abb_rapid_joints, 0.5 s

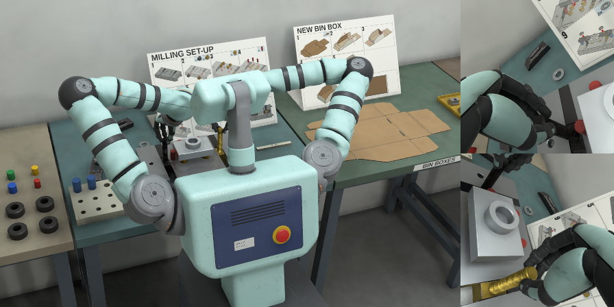R joints 134 76 -97 130 -107 57 -149, 472 -85 129, 0 0 -100, 74 67 0, 9, tips 12 28 103, 20 51 105, 5 48 104. L joints 143 57 -100 128 117 -102 152, 471 90 129, 0 -1 -100, -92 -38 0, 7, tips 14 -30 104, 20 -47 104, 5 -51 105. Torso joints 116. Base. Camera -892 449 1135, 74 -31 -60, -36 -93 4
T_ROB_R: MoveAbsJ [133.6,75.6,-96.8,129.5,-107.1,56.7,-149.1], vmax, fine, tool0;
T_ROB_R: g_MoveTo 8.7;
T_ROB_R: Set_thumb [12.2,28.3,103.4];
T_ROB_R: Set_index [19.8,50.8,105.0];
T_ROB_R: Set_middle [5.3,48.4,103.7];
T_ROB_L: MoveAbsJ [142.7,57.4,-100.0,127.9,117.2,-101.9,151.7], vmax, fine, tool0;
T_ROB_L: g_MoveTo 6.9;
T_ROB_L: Set_thumb [13.9,-30.0,103.6];
T_ROB_L: Set_index [19.6,-47.5,103.9];
T_ROB_L: Set_middle [4.8,-51.5,105.1];
Set_torso [116.4];
Set_base [0.0,0.0,0.0];

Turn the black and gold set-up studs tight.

T_ROB_R: MoveAbsJ [145.5,57.3,-103.1,127.7,-123.7,95.4,-92.9], vmax, fine, tool0;
T_ROB_R: g_MoveTo 0.0;
T_ROB_R: Set_thumb [14.5,38.3,100.7];
T_ROB_R: Set_index [18.4,44.4,102.9];
T_ROB_R: Set_middle [5.3,44.9,102.9];
T_ROB_L: MoveAbsJ [119.5,75.9,-79.2,130.6,103.8,-70.4,70.2], vmax, fine, tool0;
T_ROB_L: g_MoveTo 0.0;
T_ROB_L: Set_thumb [12.6,-38.9,100.5];
T_ROB_L: Set_index [18.7,-45.3,103.1];
T_ROB_L: Set_middle [4.8,-45.4,103.1];
Set_torso [115.1];
Set_base [0.2,0.0,0.0];
